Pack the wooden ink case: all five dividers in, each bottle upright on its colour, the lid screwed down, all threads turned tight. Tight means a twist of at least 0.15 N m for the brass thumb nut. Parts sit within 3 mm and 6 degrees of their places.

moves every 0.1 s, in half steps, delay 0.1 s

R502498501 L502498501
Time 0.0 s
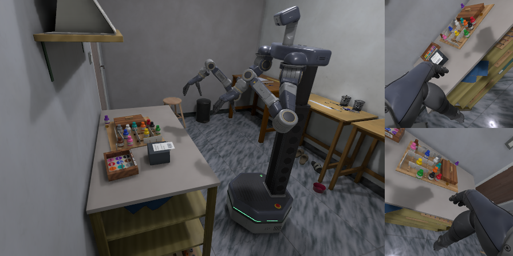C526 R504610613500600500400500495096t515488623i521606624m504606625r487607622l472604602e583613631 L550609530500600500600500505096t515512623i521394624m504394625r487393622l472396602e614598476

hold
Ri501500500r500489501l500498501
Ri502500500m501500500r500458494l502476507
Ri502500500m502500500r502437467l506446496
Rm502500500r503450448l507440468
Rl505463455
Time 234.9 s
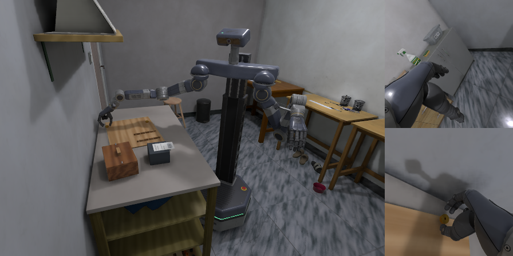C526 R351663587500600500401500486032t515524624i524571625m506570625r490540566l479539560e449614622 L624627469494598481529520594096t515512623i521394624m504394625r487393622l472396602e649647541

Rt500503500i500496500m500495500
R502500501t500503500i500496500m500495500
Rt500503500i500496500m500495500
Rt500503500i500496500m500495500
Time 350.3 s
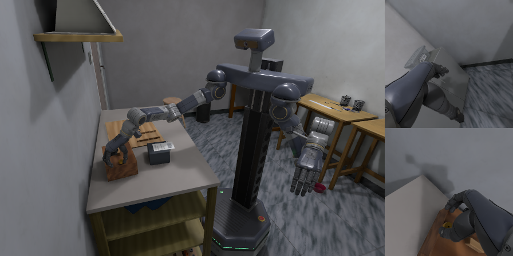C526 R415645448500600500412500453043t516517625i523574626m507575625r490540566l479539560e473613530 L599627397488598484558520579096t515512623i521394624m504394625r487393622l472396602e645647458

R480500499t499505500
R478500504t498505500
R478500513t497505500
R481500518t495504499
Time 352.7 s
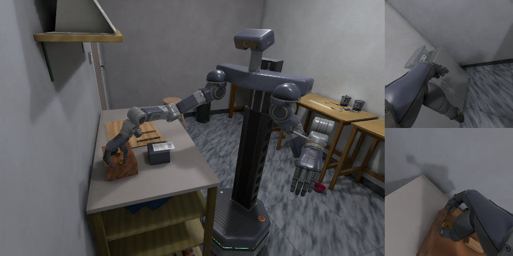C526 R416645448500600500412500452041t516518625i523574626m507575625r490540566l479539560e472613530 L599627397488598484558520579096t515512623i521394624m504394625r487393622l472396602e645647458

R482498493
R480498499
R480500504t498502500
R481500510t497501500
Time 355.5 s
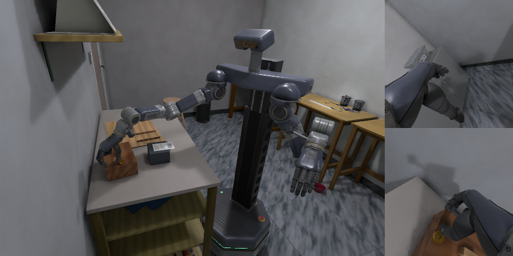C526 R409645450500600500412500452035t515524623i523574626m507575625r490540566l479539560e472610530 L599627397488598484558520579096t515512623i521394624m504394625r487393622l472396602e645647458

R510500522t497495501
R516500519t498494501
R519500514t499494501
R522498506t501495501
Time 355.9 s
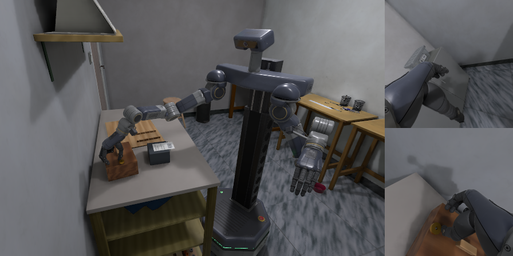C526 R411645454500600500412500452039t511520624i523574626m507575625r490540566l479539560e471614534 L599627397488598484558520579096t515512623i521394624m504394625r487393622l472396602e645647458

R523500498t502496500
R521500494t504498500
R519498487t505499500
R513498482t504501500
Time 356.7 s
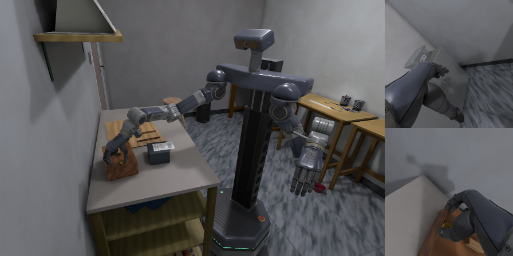C526 R416645448500600500412500452042t517517625i523574626m507575625r490540566l479539560e473613530 L599627397488598484558520579096t515512623i521394624m504394625r487393622l472396602e646647458

R482498493
R480498499
R480500504t498501500
R481500510t498499500
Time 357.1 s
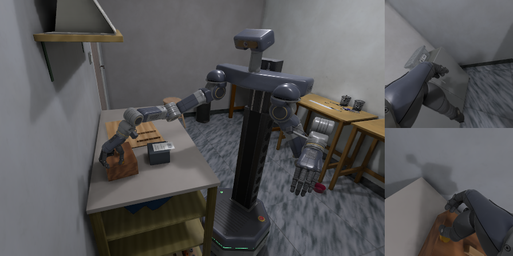C526 R412645447500600500412500452038t518521624i523574626m507575625r490540566l479539560e473611527 L599627397488598484558520579096t515512623i521394624m504394625r487393622l472396602e646647458

R483498517t497499500
R487498524t495499500
R493498526t494499500e493500520
R502500525
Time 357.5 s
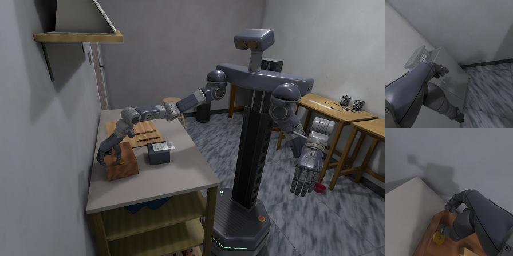C526 R409645450500600500412500452036t516523624i523574626m507575625r490540566l479539560e472610529 L599627397488598484558520579096t515512623i521394624m504394625r487393622l472396602e645647458

R510500525t496495501
R517500520t498494501
R521500513t500495501
R522500506
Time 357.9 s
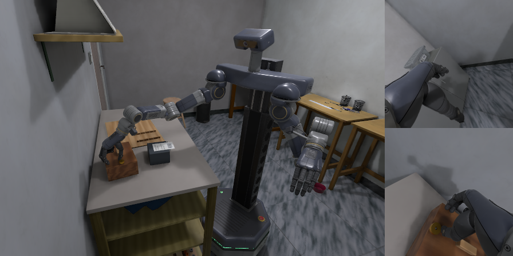C526 R412645454500600500412500452040t511519624i523574626m507575625r490540566l479539560e471614534 L599627397488598484558520579096t515512623i521394624m504394625r487393622l472396602e645647458

R521498500t502497500
R522498493t504499500
R519498487
R513498482t505502500
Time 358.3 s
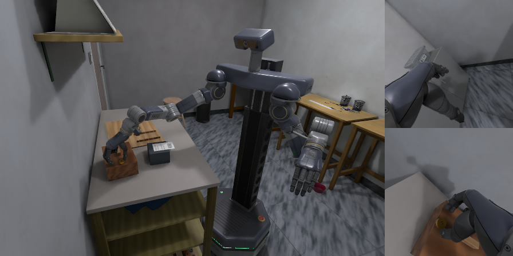C526 R416645453500600500412500452044t513515625i523574626m507575625r490540566l479539560e472615534 L599627397488598484558520579096t515512623i521394624m504394625r487393622l472396602e645647458

R506498481t504503500
R499498480t503504500
R492498482t502505500
R488498487
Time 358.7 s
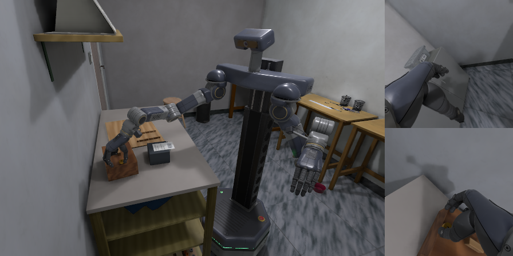C526 R416645448500600500412500452042t517517625i523574626m507575625r490540566l479539560e473613530 L599627397488598484558520579096t515512623i521394624m504394625r487393622l472396602e645647458

R482500493t499504499
R481498497t499503499
R480498504t498502499
R482498511t498500500
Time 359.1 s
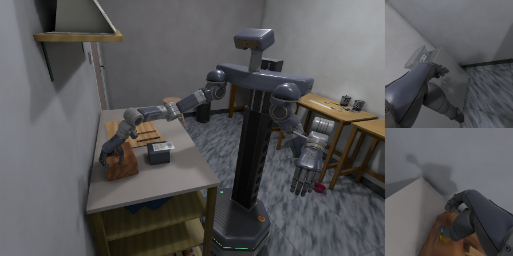C526 R412645447500600500412500452038t517521624i523574626m507575625r490540566l479539560e473610527 L599627397488598484558520579096t515512623i521394624m504394625r487393622l472396602e645647458

R484500515t497499500
R489500522
R495498524t497498501
R503500524t497496501
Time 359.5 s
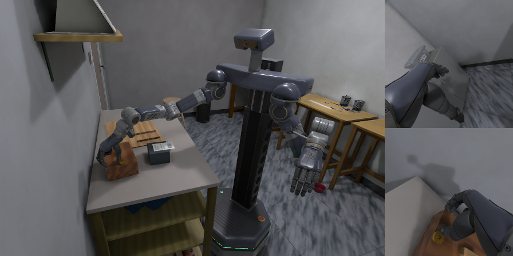C526 R409645450500600500412500452036t516523624i523574626m507575625r490540566l479539560e472611530 L599627397488598484558520579096t515512623i521394624m504394625r487393622l472396602e645647458

R510500522
R516500519t498493501
R521500516t498492501
R523500507t500493500
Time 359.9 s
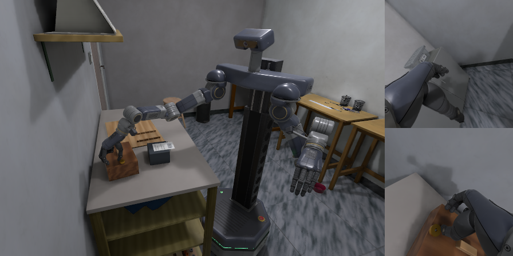C526 R411645454500600500412500452038t512521625i523574626m507575625r490540566l479539560e472614534 L599627397488598484558520579096t515512623i521394624m504394625r487393622l472396602e645647458

R524500500t502494500
R523498491
R520498486t505498500
R512498489t506500500
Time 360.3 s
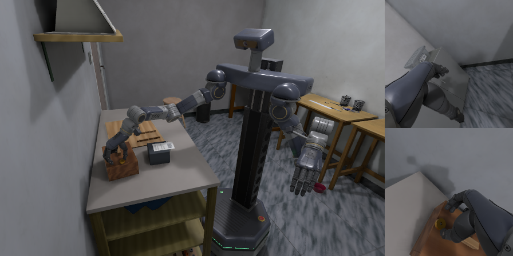C526 R416645453500600500412500452046t513513624i523574626m507575625r490540566l479539560e472616534 L599627397488598484558520579096t515512623i521394624m504394625r487393622l472396602e645647458

Rt505503500
R501498498t504505500
Rt503507500
R502496501t502507500
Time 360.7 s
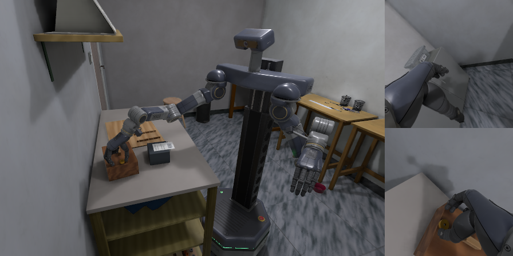C526 R416645452500600500412500452046t516514625i523574626m507575625r490540566l479539560e472616533 L599627397488598484558520579096t515512623i521394624m504394625r487393622l472396602e645647458

R508488507500502500500t501508500e493492505
R512478510500504500500t500508499
R515494513500506500500t499506499
R514516512t498500500
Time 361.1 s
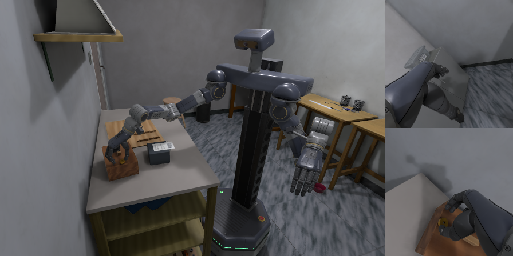C526 R419643454500600500411500454037t517522624i523574626m507575625r490540566l479539560e472615535 L599627397488598484558520579096t515512623i521394624m504394625r487393622l472396602e645647458

R509520508t498498500
Rt499497500
hold
hold
Rt500505500i500494500m500495500
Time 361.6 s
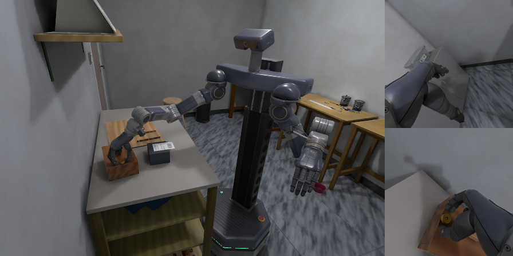C526 R419645454500600500411500455040t515519624i523574626m507575625r490540566l479539560e472617536 L599627397488598484558520579096t515512623i521394624m504394625r487393622l472396602e645647458

Rt500505500
Ri500494500m500495500
Rt500503500i500494500m500495500
Rt500503500i500494500m500495500
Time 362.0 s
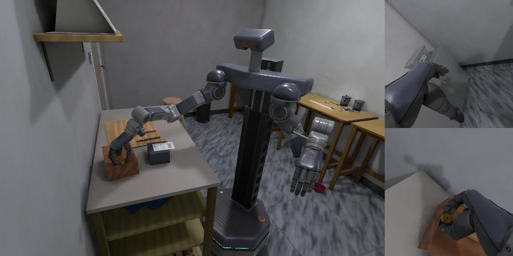C526 R419645454500600500411500455028t515524624i523567626m507568625r490540566l479539560e472617536 L599627397488598484558520579096t515512623i521394624m504394625r487393622l472396602e645647458

Rt500503500i500494500m500495500
Rt500503500i500494500m500495500
Rt500504500i500494499m500495500
Ri500498499m500495500
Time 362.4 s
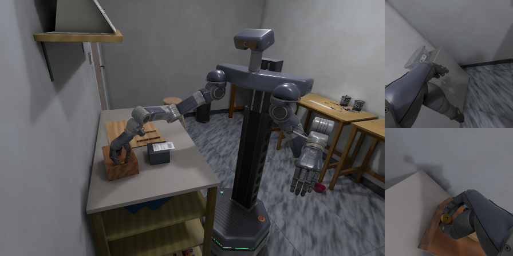C526 R419645454500600500411500455019t516527624i524560626m507562626r490540566l479539560e472617536 L599627397488598484558520579096t515512623i521394624m504394625r487393622l472396602e645647458

Rt500501500i500497499m500499500
Rt500508498i499494498m499497498r500500499l500500499
Rt501514496i498491498m499494497r500500497l500500497
Rt500511497i498492498l501500497
Rt500511497i499491498r500500497
Rr500500497l501501498
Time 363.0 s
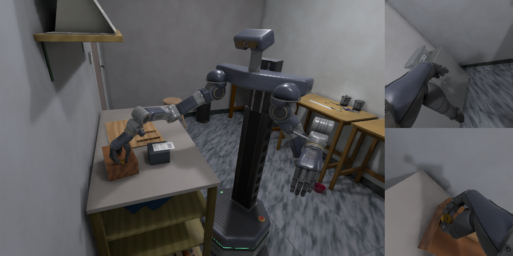C526 R419645454500600500411500455016t516529624i524560626m506561625r490540563l479539557e472617536 L599627397488598484558520579096t515512623i521394624m504394625r487393622l472396602e645647458

Rl501500498
Rt500512497i498492497r500500497l500500498
Rm500494498l500500498
Rr500501497l500500498
Rt501514496i498491497m500493497l500501498
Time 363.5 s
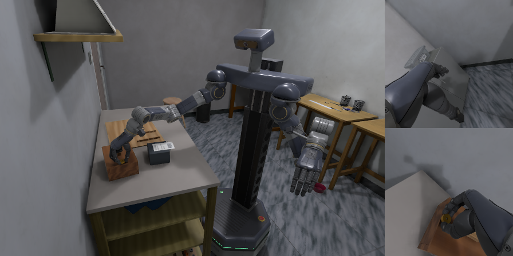C526 R419645454500600500411500455016t515529624i524559626m506561625r490540559l479540554e472617536 L599627397488598484558520579096t515512623i521394624m504394625r487393622l472396602e645647458

Rt501516496i498490497r500501498l500501498
Rt501517495i498490496m499492496
Rm499492497r499501499l500501499
Rt501516495r499501499
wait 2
Rt500511497i499495498m500495498r500500501l500500501
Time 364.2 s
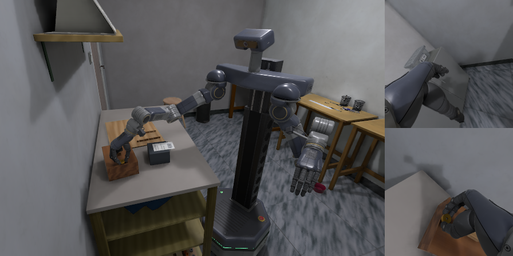C526 R420645454500600500411500455016t515529624i524560626m506561625r490542557l478542552e472617536 L599627397488598484558520579096t515512623i521394624m504394625r487393622l472396602e645647458

Rt500497500i503503500m498503500r500499502l500499502
Rt500495500m498504500r500499503
Rt498496500i504501500m500504500l501499502
Rt496498500i504498500m503504500r500500502
Rt494499500i504496500m505503500r500500502l501500501
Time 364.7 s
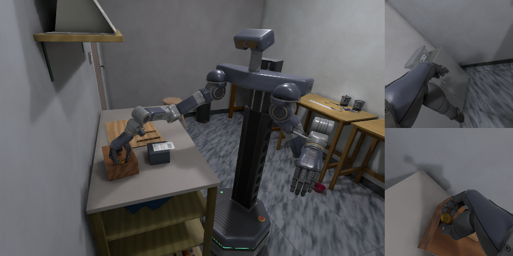C526 R419645455500600500411500455023t514525624i529561626m505566625r490541560l478540554e472617536 L599627397488598484558520579096t515512623i521394624m504394625r487393622l472396602e645647458

Rt496501500i502496500m504501500l500500501
Rt499507499i498495499m502496499l500500501
Rt503516497i494491498m500490498r500500501
Rt504521495i493489497m499487496l501500501
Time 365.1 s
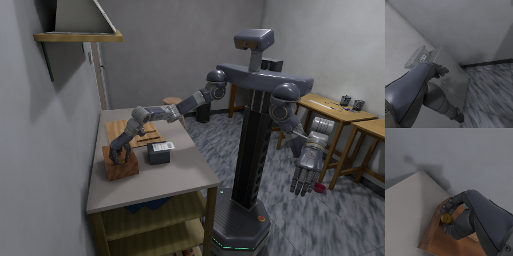C526 R420646454500600500411500455015t510529624i529555625m509563625r490541561l478540555e472617536 L599627397488598484558520579096t515512623i521394624m504394625r487393622l472396602e645647458

Rt508519495i495493498m498488496r500500501
Rt509518495
Ri495494497
Rt508519494m497489496
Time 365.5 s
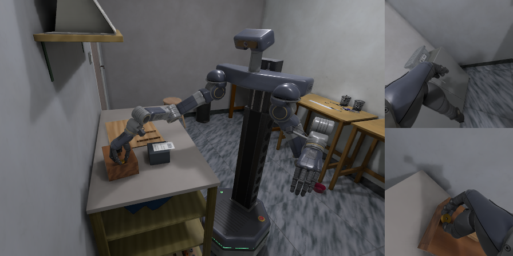C526 R419645454500600500411500455014t512530624i527557626m509561625r490541562l479540556e472617536 L599627397488598484558520579096t515512623i521394624m504394625r487393622l472396602e645647458

Rt508520494i495493497m496488496r500500501
Ri495493497
Rm497488496
Rt506521493i496492496m498488495
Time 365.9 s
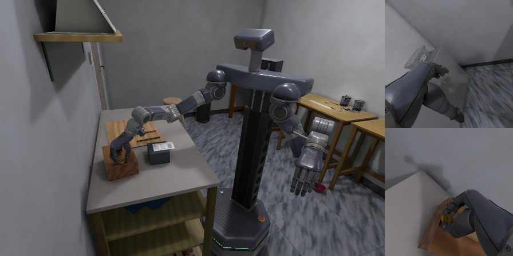C526 R420645454500600500411500454015t515530624i522559626m505560625r490541563l479540556e472617536 L599627397488598484558520579096t515512623i521394624m504394625r487393622l472396602e645647458

R500500503500502500500t506521493m499488495
Rt506500500i498502500m498499500
Rt507497500i500505500m497502500l500500501
Rt506497500i501505500m497503500
